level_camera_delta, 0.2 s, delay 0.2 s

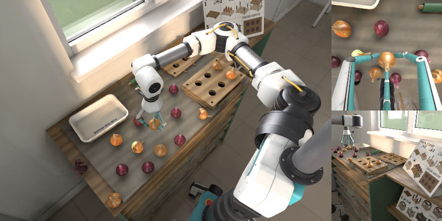R -65 875 514, -1 100 0, 96 1 28, 49, tips 0 -30 199, 27 15 199, -27 17 199. Base. Camera 969, -1 83 56, 100 1 0

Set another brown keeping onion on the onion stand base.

R567461578500500499485t500515497i481489494m520488494 B500500500
